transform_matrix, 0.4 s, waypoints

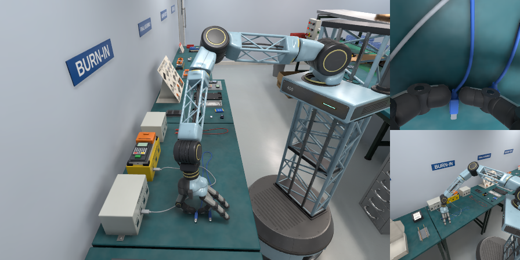R 760 126 5, -1 21 -98, -84 52 12, 9, tips 0 -17 157, 30 118 162, 0 15 159, -30 118 162. Base. Camera 990 620 756, -35 -76 -55, -90 43 -2
matrix: -0.536 -0.844 -0.011 0.760 -0.827 0.521 0.211 0.126 -0.173 0.122 -0.977 0.005; gripper: 0.009; thumb: 0.000 -0.017 0.157; index: 0.030 0.118 0.162; middle: 0.000 0.015 0.159; ring: -0.030 0.118 0.162
base: 0.000 0.000 0.000

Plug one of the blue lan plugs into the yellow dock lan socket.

matrix: -0.533 -0.846 -0.011 0.760 -0.829 0.519 0.209 0.126 -0.171 0.121 -0.978 0.005; gripper: 0.016; thumb: 0.000 -0.021 0.158; index: 0.030 0.124 0.157; middle: 0.000 0.017 0.160; ring: -0.030 0.124 0.157
